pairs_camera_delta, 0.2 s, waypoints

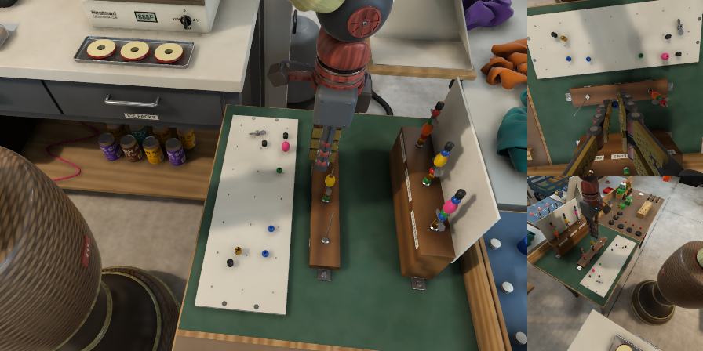R 99 -31 636, 1 57 82, 16 -81 56, 11. Camera 665, -1 -57 -82

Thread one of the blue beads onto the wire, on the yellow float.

position x=+21 y=-1 z=+5 rotation rx=-0.1 ry=-1.5 rz=-2.0 grip=-2
